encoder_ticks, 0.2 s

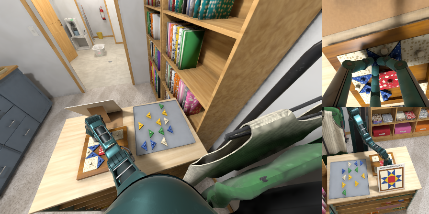R joints -43 40 66 12 -68 162, 487 407 879, 0 0 -100, -49 -87 0, 9, tips 0 -13 152, 11 6 151, -11 6 152. Torso joints 675. Base. Camera 110 -2 1571, 69 -1 -72, -2 -100 0
1561,2504,2800,2189,1274,3886,9,0,-13,152,11,6,151,-11,6,152,675,0,0,2048

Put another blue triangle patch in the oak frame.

1560,2503,2798,2189,1276,3887,0,0,-6,148,1,1,146,0,0,146,675,0,0,2048
